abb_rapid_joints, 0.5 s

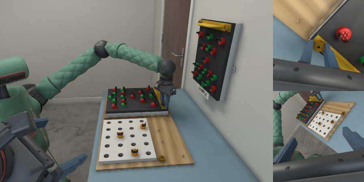R joints 64 101 -24 104 153 -77 -15, 493 -568 310, 43 81 -40, 73 -57 -37, 110. L joints 125 17 -116 76 -55 85 80, 864 -5 74, 0 0 -100, -49 87 0, 26. Torso joints 270. Base. Camera 617 -886 561, 9 91 -41, 99 -10 1
T_ROB_R: MoveAbsJ [64.2,100.9,-24.1,104.1,153.4,-77.1,-15.1], vmax, fine, tool0;
T_ROB_R: g_MoveTo 110.0;
T_ROB_L: MoveAbsJ [124.8,16.6,-116.3,76.2,-54.6,84.7,79.9], vmax, fine, tool0;
T_ROB_L: g_MoveTo 25.7;
Set_torso [270.1];
Set_base [0.0,0.0,0.0];

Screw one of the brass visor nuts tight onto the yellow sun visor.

T_ROB_R: MoveAbsJ [64.1,100.7,-23.8,104.0,153.3,-77.2,-14.9], vmax, fine, tool0;
T_ROB_L: MoveAbsJ [121.1,18.3,-110.0,76.5,-59.6,88.0,39.1], vmax, fine, tool0;
T_ROB_L: g_MoveTo 21.5;
Set_torso [268.9];
Set_base [0.0,0.1,0.0];
